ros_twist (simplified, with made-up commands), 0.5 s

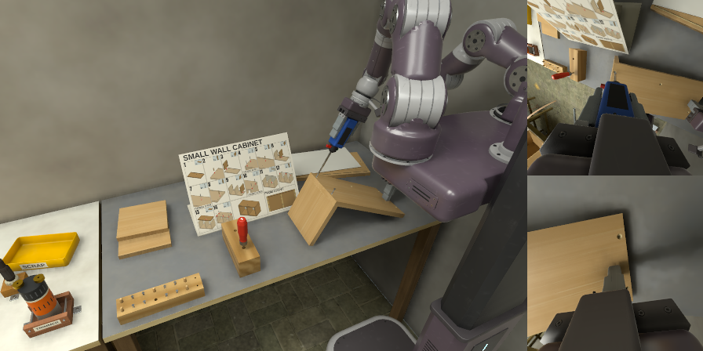R 356 -135 841, 0 24 -97, -2 -97 -24, 0. L 424 77 1125, 2 46 -89, 0 -89 -46, 46. Base. Camera -400 694 1659, 76 -31 -57, -39 -92 -2

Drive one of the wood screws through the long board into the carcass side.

right_twist: {linear: {x: 0.000, y: 0.000, z: 0.000}, angular: {x: 0.00, y: 0.00, z: 0.00}}
right_gripper: {position: 0.000}
left_twist: {linear: {x: -0.001, y: 0.004, z: -0.007}, angular: {x: -0.01, y: 0.00, z: -0.01}}
left_gripper: {position: 0.036}
cmd_vel: {linear: {x: 0.000, y: 0.000}, angular: {z: 0.000}}
